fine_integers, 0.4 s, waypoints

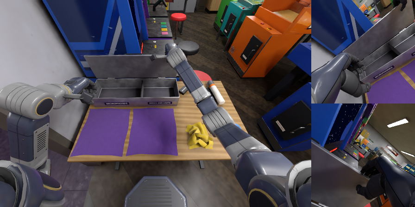R 772 -71 262, 54 0 -84, 84 1 54, 28, tips 15 26 124, 21 69 126, 4 69 126, -12 70 122, -27 72 109. L 437 265 283, 26 0 -97, -97 -1 -26, 35, tips 15 -22 124, 21 -72 125, 3 -72 125, -12 -72 122, -28 -74 109. Base. Head 0 52. Camera 109 1 658, 61 0 -79, 0 -100 0
77240,-7094,26221,18934,19093,5558,2819,1469,2596,12388,2101,6918,12554,408,6913,12580,-1242,6963,12179,-2741,7193,10900,43732,26546,28284,-20924,20753,-2749,3463,1517,-2218,12405,2105,-7166,12494,350,-7196,12502,-1217,-7247,12194,-2768,-7386,10904,0,0,0,13,9079

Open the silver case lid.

79611,-7046,26368,19252,19423,5062,2919,1469,2496,12388,2096,6915,12579,410,6908,12583,-1245,6959,12182,-2734,7179,10899,43733,26542,28289,-20926,20757,-2751,3511,1534,-2224,12407,2058,-7179,12500,351,-7244,12484,-1213,-7241,12197,-2776,-7399,10905,4,0,0,17,9078
